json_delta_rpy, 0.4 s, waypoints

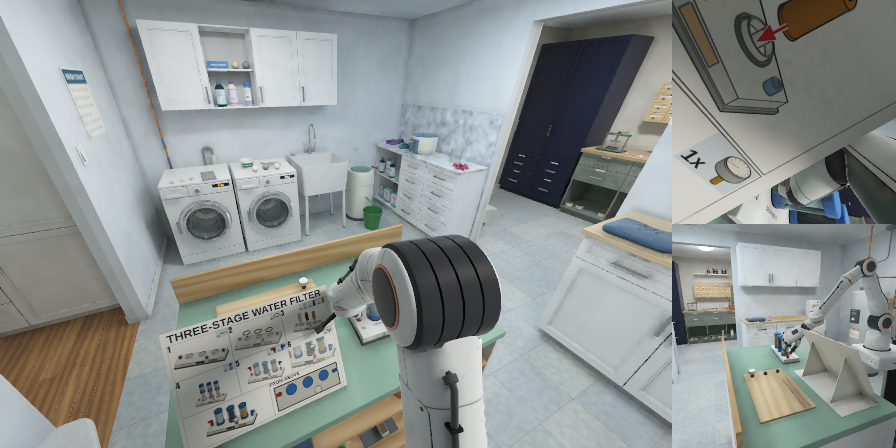R 657 -66 939, 11 -48 -87, 98 20 1, 2, tips 23 49 177, 23 82 178, 9 64 89, -14 61 79, -31 60 72. Base. Camera 31 139 1644, 86 -18 -48, -20 -98 0

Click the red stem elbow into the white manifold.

{"arm": {"position": {"x": 0.6, "y": -1.1, "z": -1.3}, "rotation": {"roll": 0.1, "pitch": 0.2, "yaw": 0.0}, "grip": 0.04, "thumb": {"thumb_x": -0.1, "thumb_y": -1.2, "thumb_z": 0.0}, "index": {"index_x": -0.1, "index_y": 2.6, "index_z": 0.0}, "middle": {"middle_x": -0.1, "middle_y": -0.4, "middle_z": -0.2}, "ring": {"ring_x": -0.2, "ring_y": 0.4, "ring_z": -0.3}, "little": {"little_x": 0.5, "little_y": 0.0, "little_z": 0.0}}, "base": {"forward": 0.0, "left": 0.1, "turn_left": 0.0}}
